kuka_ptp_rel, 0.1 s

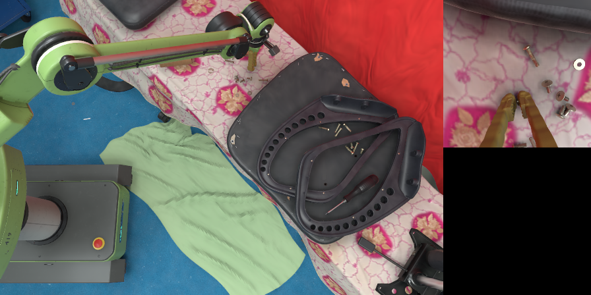R joints -33 74 123 -1 89 -122, 849 530 20, 0 0 -100, -41 -91 0, 3. Torso joints 71. Camera 769 -83 1103, -3 27 -96, 100 0 -3

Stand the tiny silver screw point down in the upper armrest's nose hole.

PTP_REL {A1 0.02, A2 -0.35, A3 -0.02, A4 0.00, A5 -0.01, A6 -0.02}
GRIP(4.3)
